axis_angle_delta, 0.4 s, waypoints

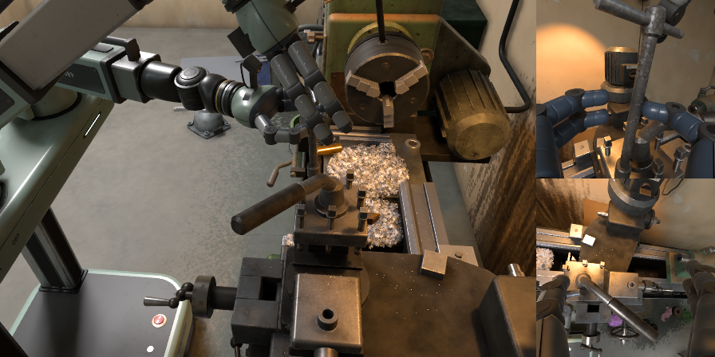R 693 -231 724, 58 -20 -79, 7 -95 30, 126, tips 0 -73 146, 12 74 147, -12 74 147. L 686 -125 625, 89 -46 6, -46 -89 0, 32, tips 0 25 129, 12 -24 131, -12 -24 131. Camera 682 -690 1024, -10 73 -67, 99 11 -3

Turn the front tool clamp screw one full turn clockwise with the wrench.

right position: -4.0 1.6 -0.1; rotation: -0.74 0.56 0.37 0.4; thumb: 0.0 0.1 0.0; index: 0.0 0.0 0.0; middle: 0.0 0.0 0.0
left position: 0.1 -0.1 -0.4; rotation: 0.12 0.23 -0.96 12.8; gripper: 3.2; thumb: 0.0 0.0 0.0; index: 0.0 -0.1 0.0; middle: 0.0 0.0 0.0
